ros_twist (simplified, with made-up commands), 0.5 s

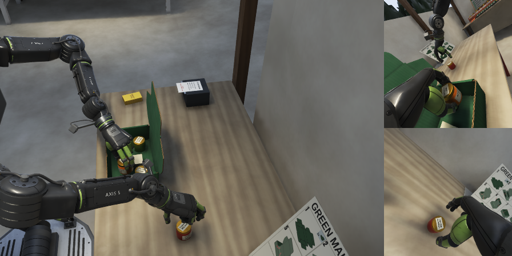R 629 -322 93, 0 0 -100, 100 -1 0, 77, tips 15 1 124, 24 93 126, 6 93 125, -10 40 66, -21 39 59. L 467 -66 98, 20 -31 -93, -50 78 -37, 45, tips 14 -15 124, 23 -75 125, 6 -76 125, -10 -43 56, -22 -42 50. Base. Camera 529 -906 989, 16 73 -67, 98 -20 1

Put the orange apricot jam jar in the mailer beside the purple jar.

right_twist: {linear: {x: 0.002, y: 0.002, z: -0.093}, angular: {x: -0.01, y: 0.01, z: 0.00}}
right_gripper: {position: 0.078}
right_thumb: {thumb_x: 0.000, thumb_y: 0.000, thumb_z: 0.000}
right_index: {index_x: 0.000, index_y: 0.000, index_z: 0.000}
right_middle: {middle_x: 0.000, middle_y: 0.000, middle_z: 0.000}
right_ring: {ring_x: 0.000, ring_y: 0.000, ring_z: 0.000}
right_little: {little_x: 0.000, little_y: 0.000, little_z: 0.000}
left_twist: {linear: {x: -0.001, y: 0.000, z: -0.106}, angular: {x: 0.00, y: 0.00, z: 0.00}}
left_gripper: {position: 0.031}
left_thumb: {thumb_x: 0.000, thumb_y: 0.000, thumb_z: 0.000}
left_index: {index_x: 0.000, index_y: 0.000, index_z: 0.000}
left_middle: {middle_x: 0.000, middle_y: 0.000, middle_z: 0.000}
left_ring: {ring_x: 0.000, ring_y: 0.000, ring_z: 0.000}
left_little: {little_x: 0.000, little_y: 0.000, little_z: 0.000}
cmd_vel: {linear: {x: 0.000, y: 0.000}, angular: {z: 0.000}}
